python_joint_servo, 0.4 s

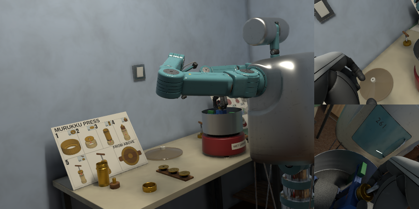R joints 100 15 -89 76 128 -99 -99, 423 -46 230, -1 1 -100, -96 27 1, 16, tips 17 23 106, 17 65 108, 7 44 74. L joints 114 71 -85 125 91 -67 48, 450 217 326, -7 -25 -97, -97 25 0, 25, tips 16 -19 106, 16 -75 108, 6 -43 74. Torso joints 284. Base. Camera -634 1283 528, 76 -64 -14, -65 -75 -10
right.servo_j([1.747, 0.264, -1.546, 1.333, 2.237, -1.733, -1.729])
right.gripper.move(0.016)
right.move_thumb(0.017, 0.023, 0.106)
right.move_index(0.017, 0.065, 0.108)
right.move_middle(0.007, 0.044, 0.074)
left.servo_j([1.988, 1.233, -1.480, 2.179, 1.581, -1.163, 0.839])
left.gripper.move(0.025)
left.move_thumb(0.016, -0.019, 0.106)
left.move_index(0.016, -0.075, 0.108)
left.move_middle(0.006, -0.043, 0.074)
torso.move(0.284)
base.move(0.000, 0.000, 0.000)

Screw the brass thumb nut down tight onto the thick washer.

right.servo_j([1.742, 0.398, -1.538, 1.478, 2.233, -1.510, -1.424])
right.gripper.move(0.000)
right.move_thumb(0.018, 0.030, 0.105)
right.move_index(0.019, 0.059, 0.105)
right.move_middle(0.007, 0.044, 0.069)
left.servo_j([1.989, 1.232, -1.480, 2.180, 1.581, -1.164, 0.841])
